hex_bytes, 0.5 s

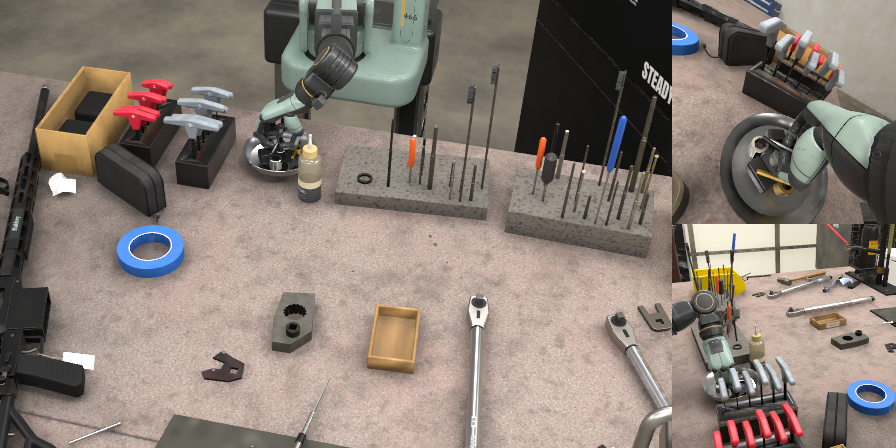R -93 1265 1744, -4 99 -13, -97 0 25, 2, tips 18 34 106, 18 58 108, 6 44 66, -10 41 59. Camera 1297, 2 64 77, 100 -3 0

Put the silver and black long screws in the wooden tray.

837801674800800800FEB7FF8117F68087E97F4800800800800800800
